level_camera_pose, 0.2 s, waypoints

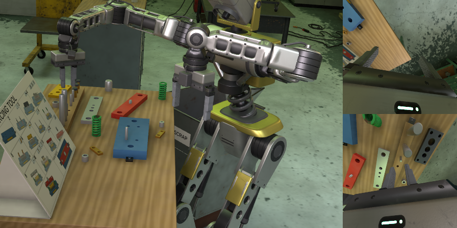R -321 679 1849, 0 100 0, -86 0 -52, 26. L 97 568 1413, 0 100 0, 69 0 -72, 110. Base. Camera 833, 3 38 92, 100 -7 0
R420670712500600500414500448026 L524642603500600500569500428110 B500500500

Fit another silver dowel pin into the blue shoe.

R418679713499600500414499449026
